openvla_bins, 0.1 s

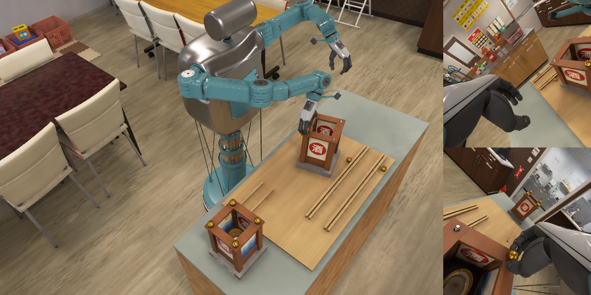R 372 -80 1468, 10 68 73, -64 60 -48, 21, tips 15 27 124, 24 64 125, 7 62 125. L 548 -368 1579, 9 69 72, -72 -45 52, 35, tips 15 -22 124, 24 -72 125, 6 -71 125. Base. Camera 2101, -10 -68 -73

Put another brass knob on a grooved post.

128 128 128 125 108 108 91 128 127 128 128 130 128 128 129 127 128 128 128 128 128 128 92 128 128 128 128 128 128 128 128 128 128 128 128
